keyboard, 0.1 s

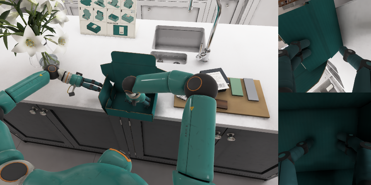R -39 803 533, 9 96 25, 98 -5 -19, 50, tips 0 -33 145, 12 33 147, -12 33 146. L -237 732 583, 87 48 -9, -39 80 46, 61, tips 0 40 145, 12 -39 147, -12 -37 147. Base. Camera 824, -4 80 60, 100 5 0

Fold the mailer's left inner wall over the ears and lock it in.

R> z7 L> d7 s4 k2 q2 j2 x2 index 0 1 -1
